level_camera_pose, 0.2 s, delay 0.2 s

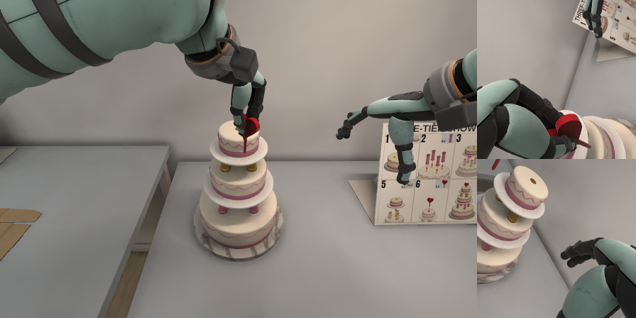R 200 205 265, 1 100 0, -35 0 94, 81, tips 13 -18 99, 18 98 99, 3 98 101. L 13 176 305, 0 100 0, -60 0 -80, 3, tips 13 -29 104, 18 -44 106, 4 -46 105. Base. Head 0 25. Camera 566, 0 62 78, 100 0 0
R550551316501600500465500594081t500500500i500500500m500500500 L503544326500600500440500420003t500500500i500500500m500500500 B500500500 E500500

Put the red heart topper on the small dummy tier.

Rt500499500i500501499 L502540342500600500466500406000t501486495i498509496m500504498
